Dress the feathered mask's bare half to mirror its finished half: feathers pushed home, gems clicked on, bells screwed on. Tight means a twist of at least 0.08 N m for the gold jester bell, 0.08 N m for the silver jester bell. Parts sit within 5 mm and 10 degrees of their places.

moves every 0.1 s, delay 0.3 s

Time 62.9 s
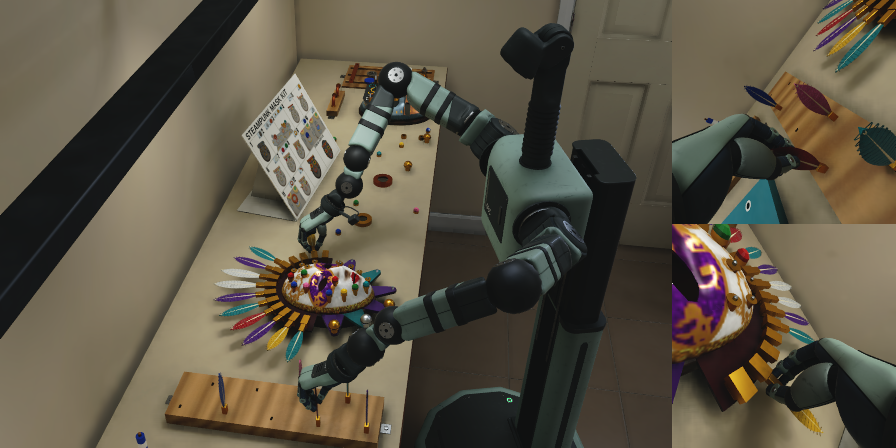C536 R480795629499600495402498483004t512531604i519548605m505548605r492536546e534697677 L487784491500600500598500483000t513464604i517453605m503454606r489459603e572699480

Rt500507498i500496499m500496498 L501489500
Rt500499500i500499500m500499500 L501478500
Ri500501500m500501500 L502466502
R501498500 L503459507
R501489500t500500499i500501500m500501500 L506459522
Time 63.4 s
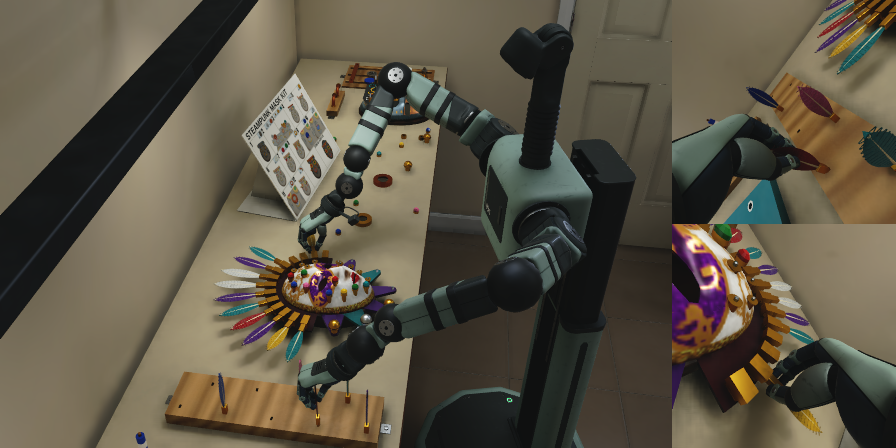C536 R480795629499600495402498483005t512530604i519548605m505548605r492536546e534697676 L486781491500600500598500483000t513464604i518453605m503455605r489459603e572698480

R501478500i500502500m500501500 L510466539e504481510
R501465500t501496500i500505500m500505500 L511474551500499498500e498481514
R503457499500499500500t501492501i500509500m500509500r500499504 L511480556500498497500
R506452490503494504500t501489501i500512500m500512500r500497505 L509482558499497492500
R510454479506489507500t500488500i501513500m500512500r500498506e514474491 L507481558499495488500
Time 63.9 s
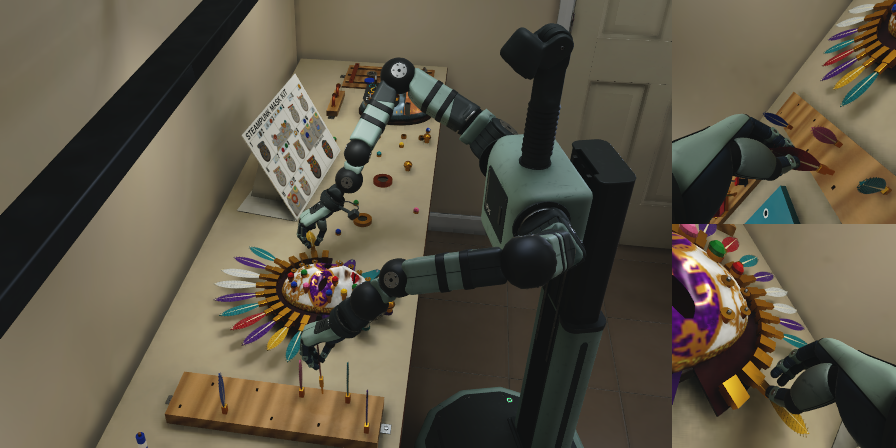C536 R480789629499600495402498483009t512529604i519550605m505550605r492536546e536694677 L489762503500600500599500483000t513464604i518453605m503455605r489459603e577688483

R513468470509485510500t500489500i501510500m500510500r500499505e507480484 L505480558499492484500
R515483464510483512500r500500504 L505480555499491482500
R516491462510482513500 L504482549499492484500
R517493462510482513500 L503486540499494486500t500488496m501505498
R518493462511482513500r500500501 L503489530499495490500
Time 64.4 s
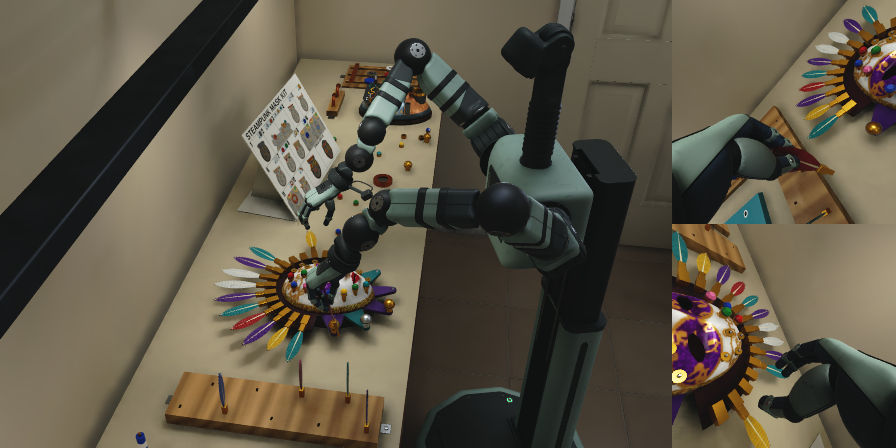C536 R484769619487599503407489465039t512514604i520566605m505565606r492534553e544681675 L492752533520598500598480493000t513464604i518453605m503455605r489459603e568675502

R518493462511482513500 L503492520500497493500
R518493462510482513500 L503495509
R517493462510482513500 L502498502500500499500
R517493462510481513500e499497470
R517493463510481513500e500498472
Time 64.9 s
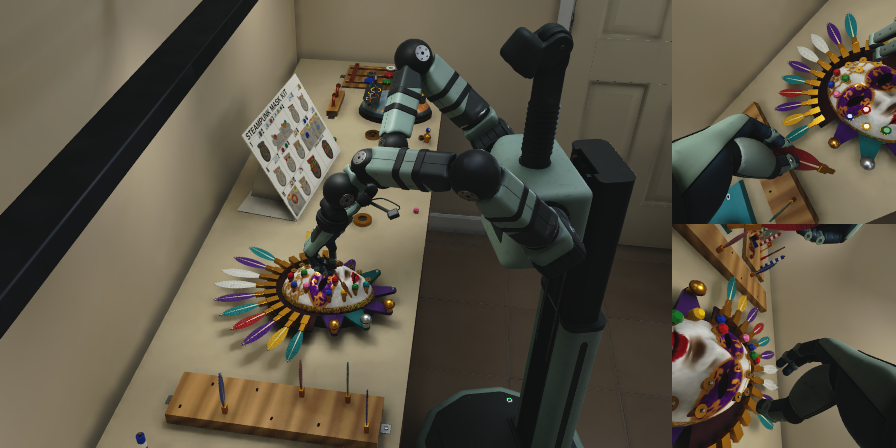C536 R492765600461591512429478434043t512511605i520567605m505567606r492534555e543674658 L493746551540592501592460502000t512464605i518453605m503455606r489459603e559671523

R517494464510482513500e502499471
R517494464511482513500e503499471
R517493464511482513500
R517493464510482513500
R516494465510482513500
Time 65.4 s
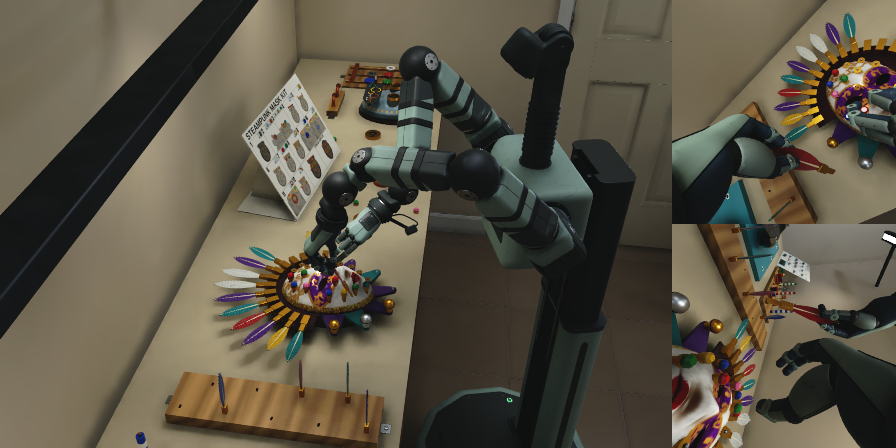C536 R500761580436576510461479410043t512511605i520567605m505567606r492534555e544672641 L493746551540592501592460502000t512464605i518453605m503455606r489459603e559671524

R515494467510482512500
R514494470509484511500
R512495475507487510500
R509496482505490507500
R507497488503493504500
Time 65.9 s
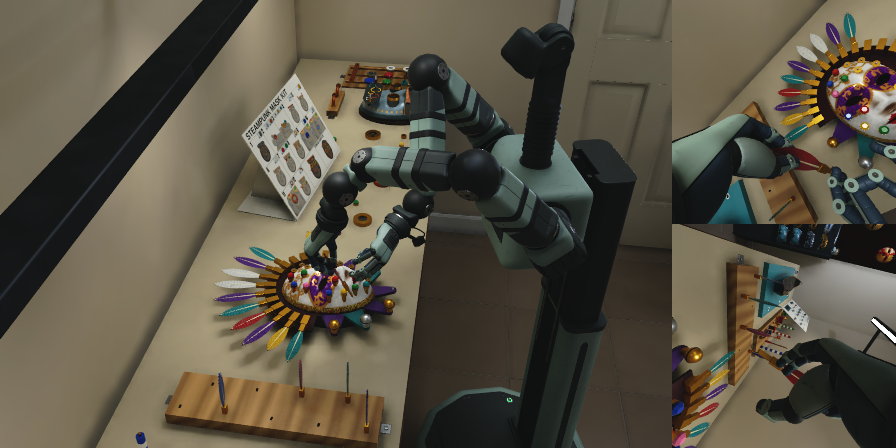C536 R508757561418558498497492400043t512511605i520567605m505567606r492534555e548671628 L493745550540592501592460502000t512464605i518453605m503455606r489459603e559671524

R504498495502497502500
R502499499501499501500
hold
hold
R495502501498499502500t500502500i500498500m500498500
